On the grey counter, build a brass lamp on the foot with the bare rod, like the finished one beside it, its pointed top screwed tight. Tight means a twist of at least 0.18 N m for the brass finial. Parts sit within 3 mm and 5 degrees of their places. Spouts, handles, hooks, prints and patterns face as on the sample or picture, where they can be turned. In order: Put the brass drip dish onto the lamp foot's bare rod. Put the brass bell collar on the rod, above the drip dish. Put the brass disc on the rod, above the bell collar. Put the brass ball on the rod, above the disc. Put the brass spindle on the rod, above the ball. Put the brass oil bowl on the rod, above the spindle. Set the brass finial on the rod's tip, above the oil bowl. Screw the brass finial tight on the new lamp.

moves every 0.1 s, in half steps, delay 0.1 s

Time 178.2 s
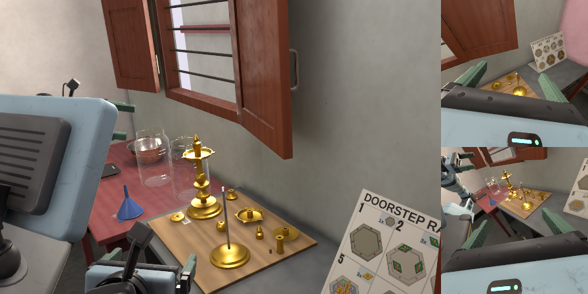C519 R465592384510527596599511487110e461638286 L435565498597523503495535407110e370620533

hold
B505501500
B518503500
B531505500
B537506499
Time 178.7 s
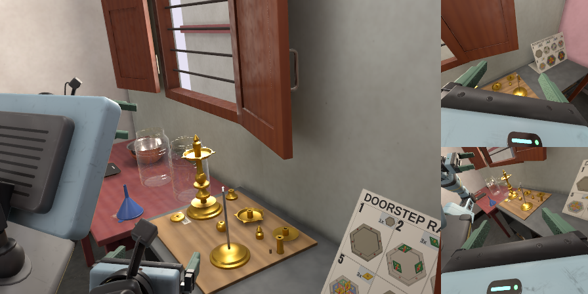C519 R468592385510527596599510486110e464638287 L438565499597522503495535407110e373620534

B531505499
B516503500
hold
hold
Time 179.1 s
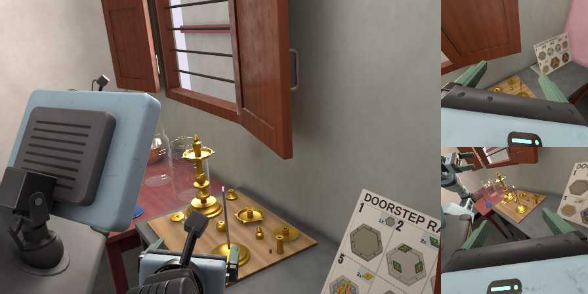C519 R481592389510527596598511487110e476638290 L451566503597523503495535407110e385620537

hold
hold
hold
hold
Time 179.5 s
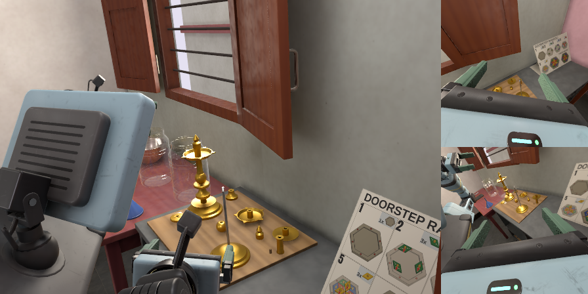C519 R479592388510527596598511486110e476638290 L450565503597523503495535407110e385620537

hold
hold
L508510504499500503460
L515522508499498504460
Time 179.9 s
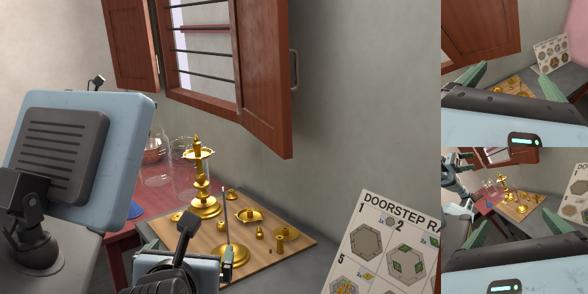C519 R479592388510527596598511486110e476638290 L450565503597523503495535407110e385620537

L529542514496496508460
L542560520495496510460
L550576526493496513460
L555584529493494513500
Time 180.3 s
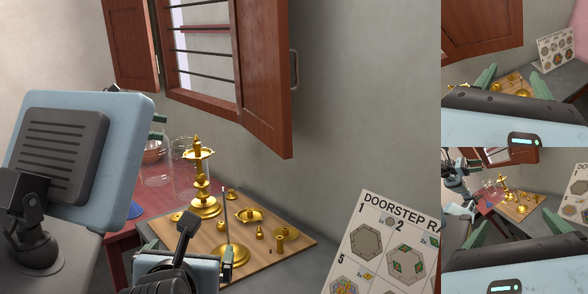C519 R479592388510527596598511486110e476638290 L457576506595529505495532405070e387626537

L558586530492494515500
L558584532492496515500
L559582534492496513500
L557582534492494513500
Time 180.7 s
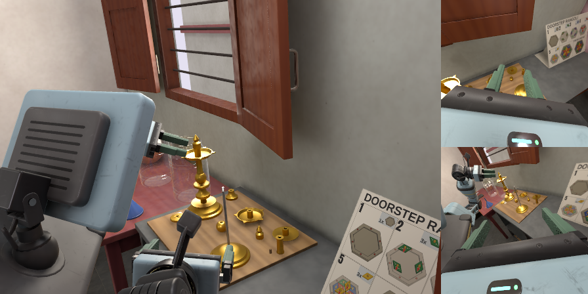C519 R479592388510527596598511486110e476638290 L470594513592540506495526404041e389638535

L558582536492494513500
L558580538492496513500
L559580540492496513500
L559580540492496513500
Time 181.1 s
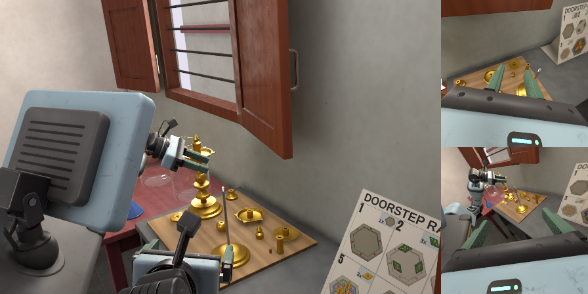C519 R479592388510527596598511486110e476638290 L482611521587549506496519402041e389645533

L558580536492498513500
L556580533492496513500
L556584524490496514500
L555588514488496516500
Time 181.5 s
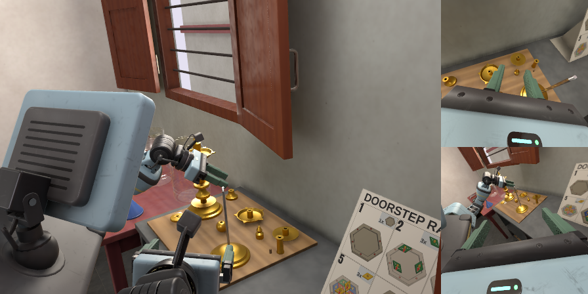C519 R479592388510527596598511486110e476638290 L495629529581558505497512401041e389645533

L554590504489494518500e519472509
L551590495491492518500e540496500
L546584492491494518500e551522490
L539574490490494516500
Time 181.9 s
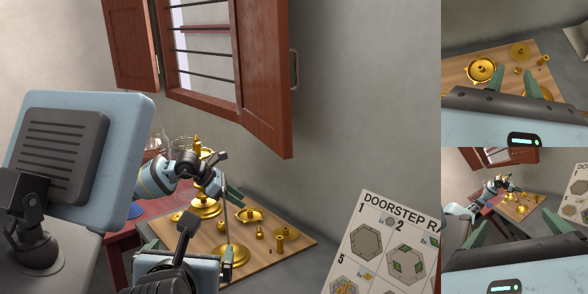C519 R479592388510527596598511486110e476638290 L506649529572569503500504400041e394641534

L529552491493496511500
L517532495496498508500
L508512498
hold
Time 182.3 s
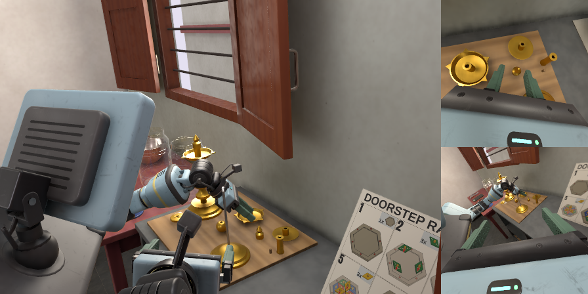C519 R479592388510527596598511486110e476638290 L512659528567574501503500400041e403647532

hold
hold
hold
L511500501
L523502501
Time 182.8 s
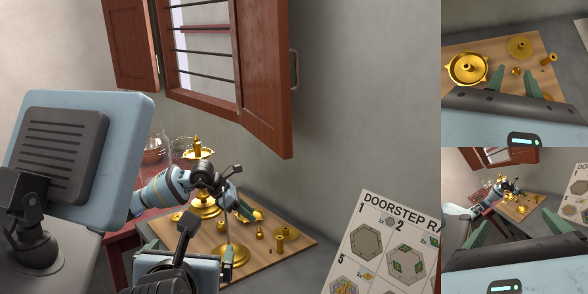C519 R479592388510527596598511486110e476638290 L512659528567574502503500400041e403647531

L547504498
L566506496
L574508489
L570510484
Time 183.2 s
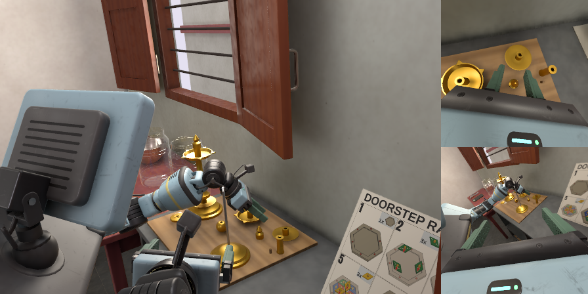C519 R479592388510527596598511486110e476638290 L523660527567574501503500400041e413650528

L552510486
L532506490
L513502496
L504500499
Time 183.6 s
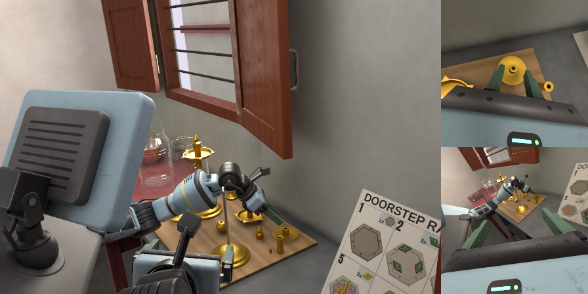C519 R479592388510527596598511486110e476638290 L533662525567574501502500400041e425651522

hold
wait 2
L504512501
L511526501
L519546500
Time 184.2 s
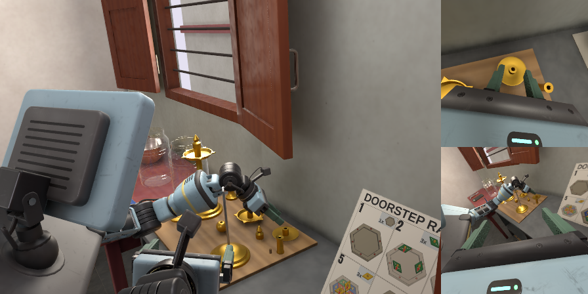C519 R479592388510527596598511486110e476638290 L533663525567574502503500400041e425652522

L521554502500498500500
L517548501
L509530501
L502516499
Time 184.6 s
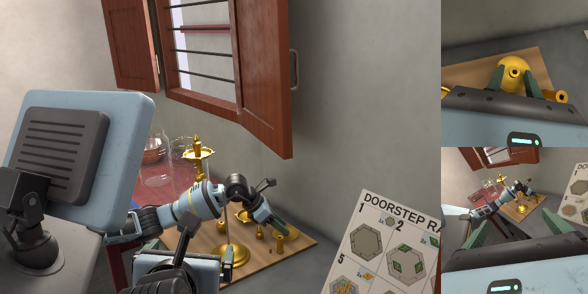C519 R479592388510527596598511486110e476638290 L537673525567574502503500400041e427655519

hold
hold
L500502500500500500467
hold
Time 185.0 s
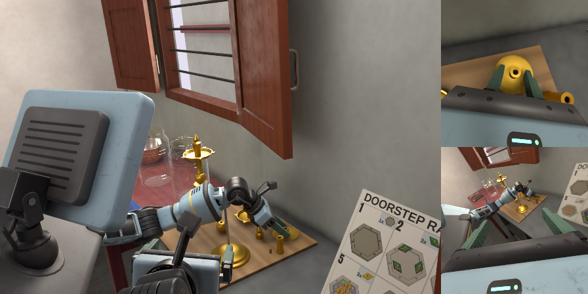C519 R479592388510527596598511486110e476638290 L538674525567574502503500400042e427656519

hold
hold
hold
hold
L501488502
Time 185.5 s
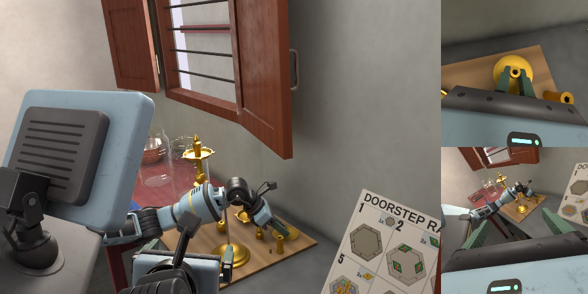C519 R479592388510527596598511486110e476638290 L538675525567574502503500400019e427656519

L501474502
L496450501
L484434501
L464426507
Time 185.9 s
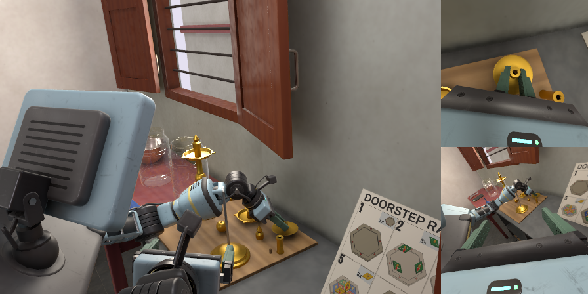C519 R479592388510527596598511486110e476638290 L537668525567574502504500400019e427654520

L447426510
L436424510
L435418506500498500500e465472528
L445412492500496500500
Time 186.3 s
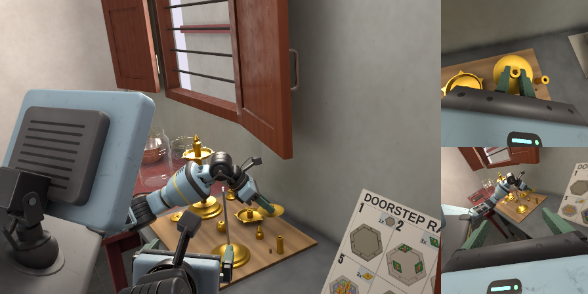C519 R479592388510527596599511487110e476638290 L525651527567574503504500400019e421648526

L459408477500494500500
L477408461500492500500
L490410447500490500500
L494416435500490500500
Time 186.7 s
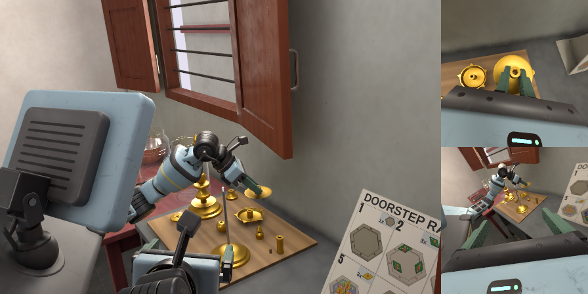C519 R479592388510527596599511486110e476638290 L517632521567574506509500400019e420641528

L489424430500490500500
L472438425500490500500e531462492
L456452421500492500500e506448506
L449466426e492448513
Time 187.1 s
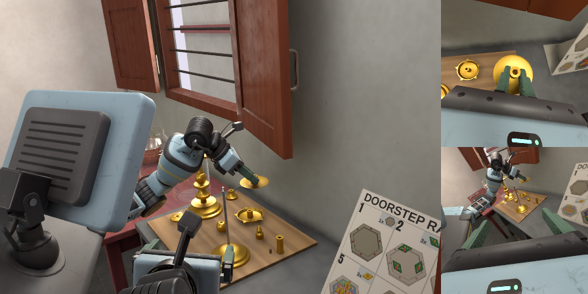C519 R479592388510527596598511486110e476638290 L513617506566574512517501401019e430634525

L450478434498498501500e489456512
L462488453498498501500e488468510
L476494472e495480504
L489498487e500492500
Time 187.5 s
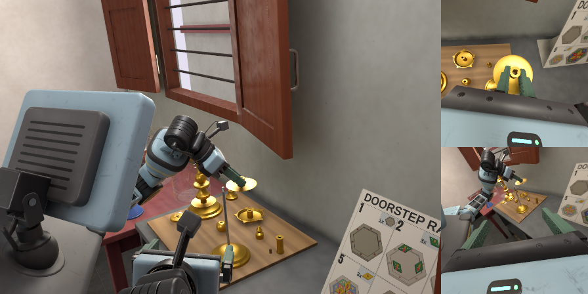C519 R479592388510527596599511487110e476638290 L504613494566574513519500402019e429625528

Le500498500
L500500500
hold
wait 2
L492498509e482490510
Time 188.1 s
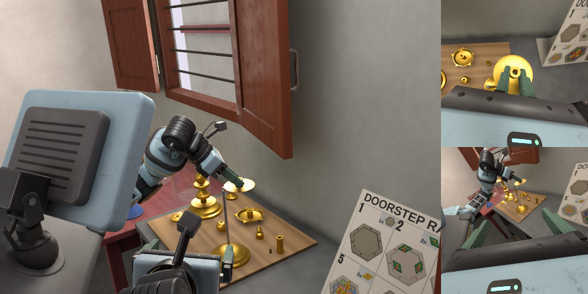C519 R479592388510527596598511486110e476638290 L503613493566574513519500402019e428624528

L479498519e459484521
L460498533e438488528
L449500543e427490527
L456502541e430494524
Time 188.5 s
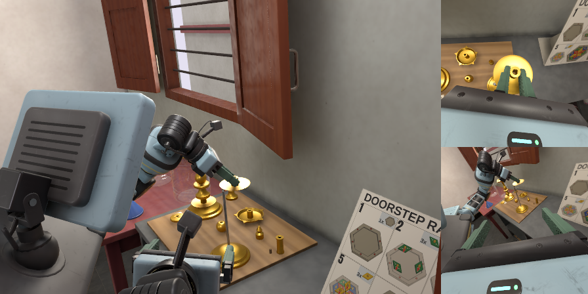C519 R479592388510527596598511486110e476638290 L499613497566574513519500402019e421622531

L469506529e446492515
L484514516e461500510
L494520506e475502506
L498524501
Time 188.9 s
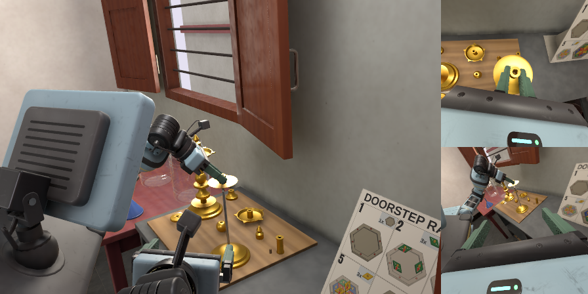C519 R479592388510527596599511486110e476638290 L492614503566574513519500402019e408621535

L500520500
L500510500
hold
hold
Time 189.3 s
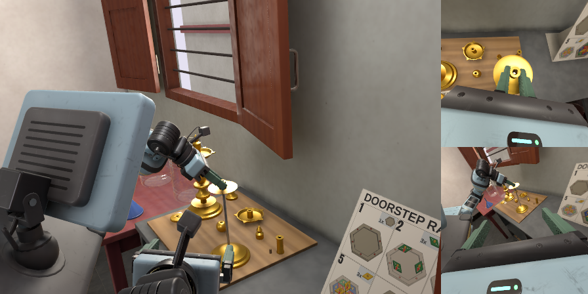C519 R479592388510527596598511486110e476638290 L491619503566574513519500402019e405621536

L500510500
L499526498
L498550501
L498568501
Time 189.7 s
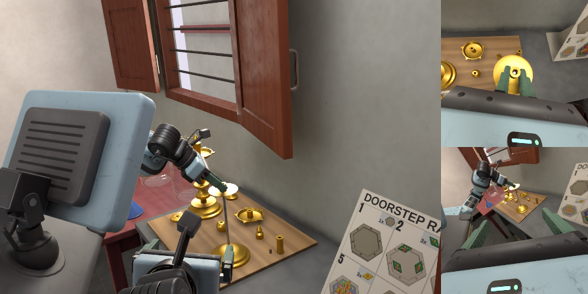C519 R479592388510527596598511486110e476638290 L492621503566574513519500402019e404621536

L498582501
L499590498
L499592498
L497592499
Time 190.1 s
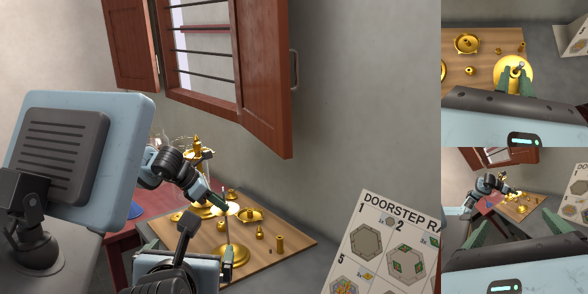C519 R479592388510527596598511486110e476638290 L492638503566574513519500402019e395621537

L498592501
L498590501
L497576499
L497560499
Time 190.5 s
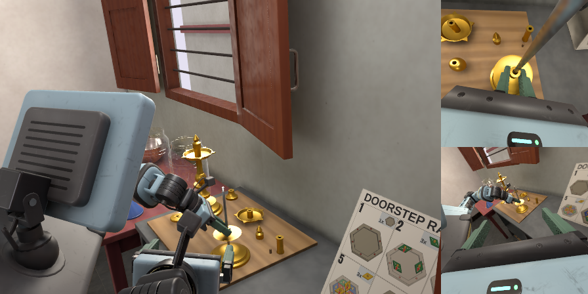C519 R479592388510527596598511486110e476638290 L492658503566574513519500402019e391621537

L497540499
L497524499
hold
L497504499
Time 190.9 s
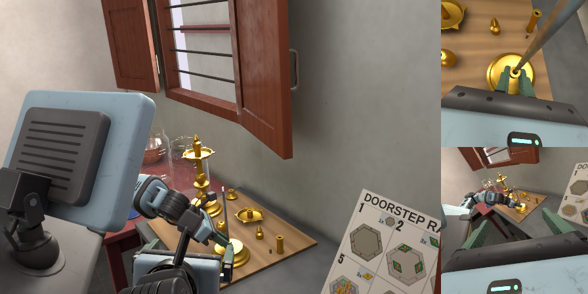C519 R479592388510527596598511486110e476638290 L492668503566574513519500402019e391623537

hold
hold
L497504499499500503522
hold
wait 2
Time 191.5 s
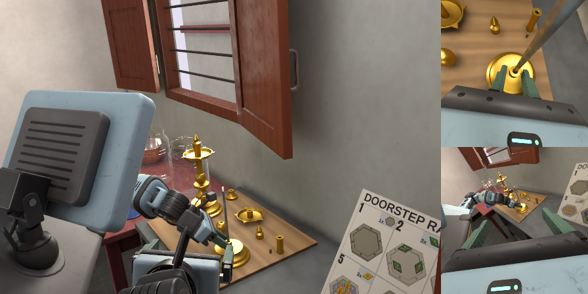C519 R479592388510527596598511486110e476638290 L492668503566574513519500402038e391623537

L496498499
L489488499
L477468501500498500500
L466444504500494500500
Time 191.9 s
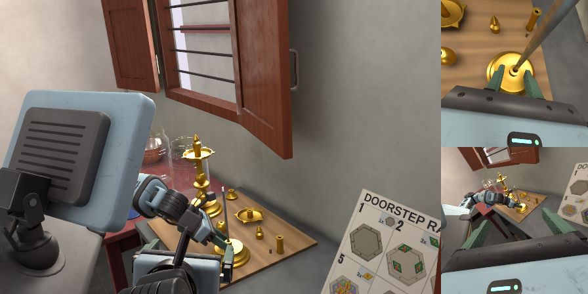C519 R479592388510527596598511486110e476638290 L491667503565575513519500402041e390622537

L457428518500486500500
L458420539502476499500
L464416551502468499500e467474496
L469418556503464501500
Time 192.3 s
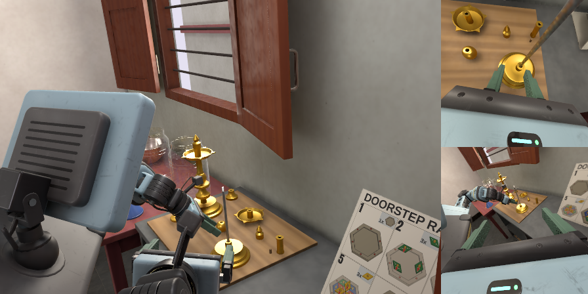C519 R479592388510527596599511487110e476638290 L482653507564574520529500404041e381612537

L479428555503462501500
L491438551503462501500
L502446547504462501500
L513452546506462500500
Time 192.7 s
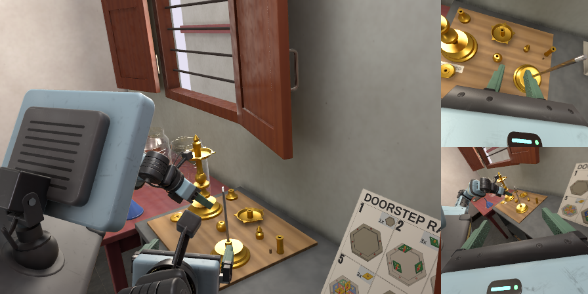C519 R479592388510527596599511486110e476638290 L477637518556574537554502416041e382613537

L518458543506462500500
L519462540506462500500
L520470536504466501500
L517478528504472501500e556500491
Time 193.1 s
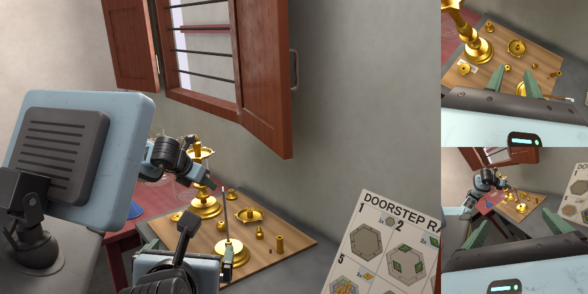C519 R479592388510527596598511486110e476638290 L480627528543572554575504434041e399622537

L516484524506476500500e529472497
L514484525506478500500e516458499
Re499500498 L517488533504476501500e518458497
Re499500498 L519490540506472498500e519458494
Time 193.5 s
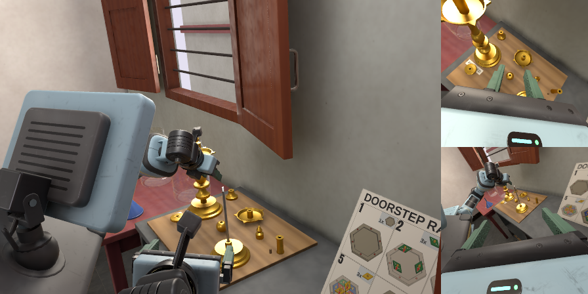C519 R479592388510527596598511486110e476638290 L483623533531571563586507450041e407619536

L518500551508468498500e522472491
L520512563510466499500e526488490
L521532573512466498500
L519550582513470496500
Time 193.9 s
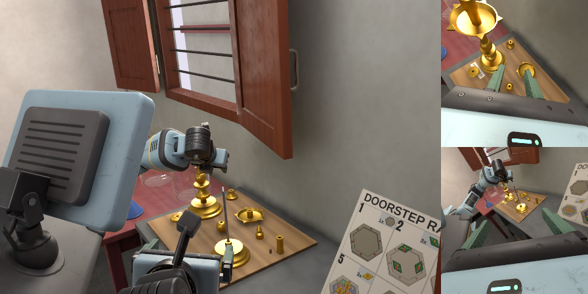C519 R479592388510527596599511486110e476638290 L487623544516567572596508471041e412612534

L519562586513472496500
L517566587513474496500
L516568585513474496500
L516568585513474496500
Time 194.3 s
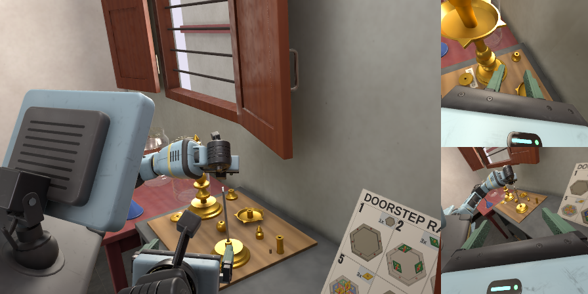C519 R479592388510527596598511486110e476638290 L491635563500560580600507494041e417616533

L516568585513476496500
L518568584513476496500
L516564579511476496500
L515558569510480497500e563520466
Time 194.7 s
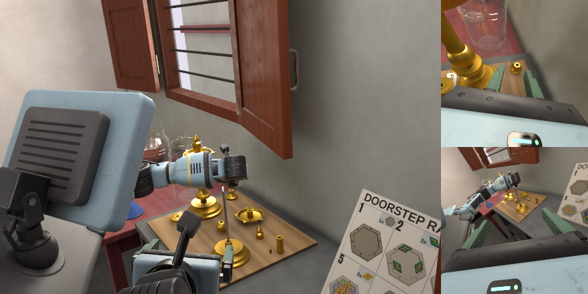C519 R479592388510527596598511486110e476638290 L494649581485552584599504515041e426622529

L511548555508484498500e558510465
L508532539507488496500e547506469
L507518523503494497500
L502510508
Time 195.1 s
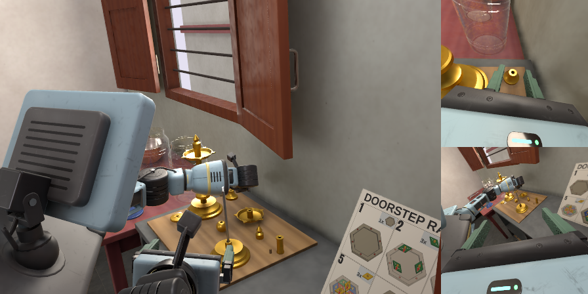C519 R479592388510527596598511486110e476638290 L497658593475547585596500528041e438624522

hold
L500502500
hold
hold
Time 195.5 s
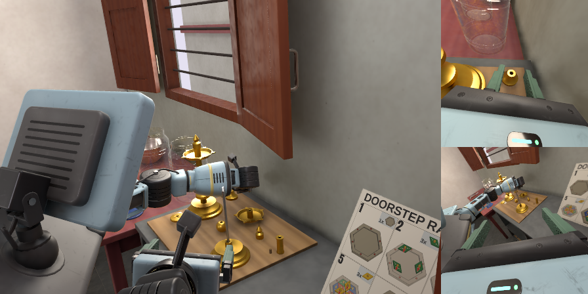C519 R479592388510527596599511486110e476638290 L497660594474547584596500529041e440625521

hold
L498500501
hold
hold
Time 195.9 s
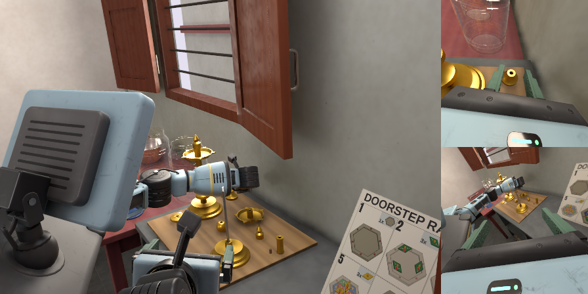C519 R479592388510527596598511486110e476638290 L497660595475547584596500529041e440625521

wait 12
L500502500502500499500
hold
hold
hold
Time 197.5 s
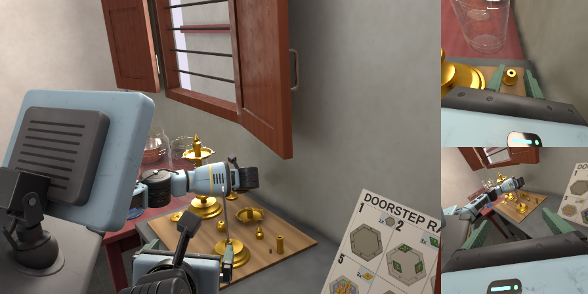C519 R479592388510527596598511486110e476638290 L497660594475547585596500529041e439625521

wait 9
L498508507
L494518514
L490534522498500501500
L487542525
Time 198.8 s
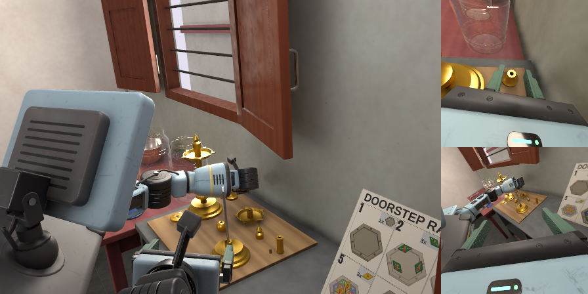C519 R479592388510527596598511486110e476638290 L496662596475547585596500529041e440626521

L490536520
L495526512
L499512504
L500504500
